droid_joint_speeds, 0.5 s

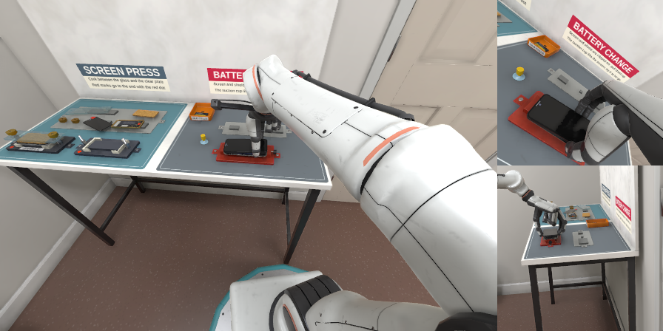R joints -11 -20 117 -33 56 16, 524 57 51, 2 0 -100, 98 -20 2, 66, tips 21 22 176, 33 109 178, 9 110 178, -14 60 79, -31 60 72. Torso joints 185. Camera 21 147 454, 70 -9 -71, -12 -99 0

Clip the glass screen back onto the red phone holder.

[0.03, -0.02, 0.05, 0.07, -0.08, 0.02, 0.63, 0.000, 0.000, 0.000, 0.000, 0.000, 0.000, 0.000, 0.000, 0.000, 0.000, 0.000, 0.000, 0.000, 0.000, 0.000, 0.000]
